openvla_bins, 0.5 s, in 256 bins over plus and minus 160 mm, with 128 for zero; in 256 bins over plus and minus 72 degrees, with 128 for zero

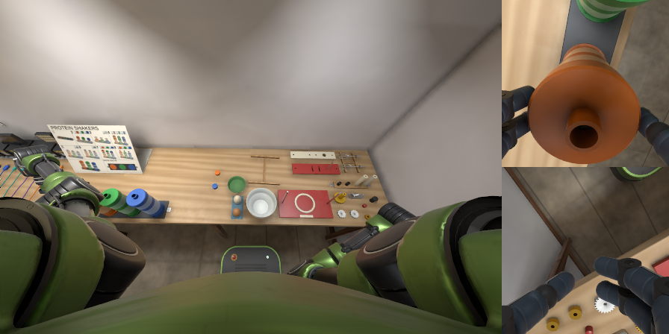R 519 302 703, 0 50 87, -88 -42 24, 16, tips 0 -17 145, 12 16 147, -12 16 147. L -770 135 760, 0 51 86, 12 86 -50, 77, tips 0 47 145, 12 -48 146, -12 -47 146. Base. Camera 924, 0 -50 -86

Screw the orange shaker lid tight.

128 128 128 128 128 128 33 128 128 128 128 128 128 128 128 128 128 128 129 128 171 201 123 128 123 127 128 133 127 128 133 127 128 128 128
